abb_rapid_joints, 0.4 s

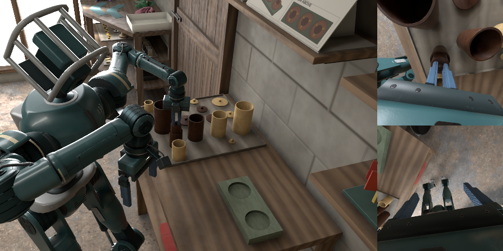R joints 125 35 -94 101 -59 100 -113, 397 -126 357, 0 0 -100, 0 -100 0, 110. L joints 84 123 -88 136 90 -85 125, 192 455 137, 0 0 -100, 93 38 0, 13. Torso joints 417. Base. Camera 778 -664 1024, -35 74 -58, 89 45 4
T_ROB_R: MoveAbsJ [124.9,35.1,-94.3,100.9,-58.8,100.0,-112.5], vmax, fine, tool0;
T_ROB_R: g_MoveTo 110.0;
T_ROB_L: MoveAbsJ [83.6,123.5,-88.1,135.7,89.8,-85.3,124.6], vmax, fine, tool0;
T_ROB_L: g_MoveTo 12.5;
Set_torso [417.4];
Set_base [0.0,0.0,0.0];

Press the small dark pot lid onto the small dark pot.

T_ROB_L: MoveAbsJ [82.1,121.5,-99.0,134.4,81.6,-76.0,125.9], vmax, fine, tool0;
T_ROB_L: g_MoveTo 0.0;
Set_base [-0.2,0.1,0.0];
